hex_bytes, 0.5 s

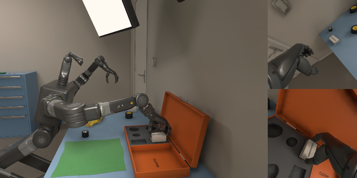R 131 418 886, 0 100 0, 99 0 15, 71, tips 15 3 125, 23 89 125, 6 89 125, -10 42 56, -22 42 51. L -201 253 1628, 0 100 0, -99 0 -11, 57, tips 15 -11 124, 21 -82 126, 4 -83 125, -12 -84 122, -27 -85 109. Base. Camera 1267, 0 19 98, 100 0 0

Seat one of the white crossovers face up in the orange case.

8057FF88D80080080069880080080080080080080080080080080080080080080080080080080080080067A800800800800800800800800800800800800800800800800800800
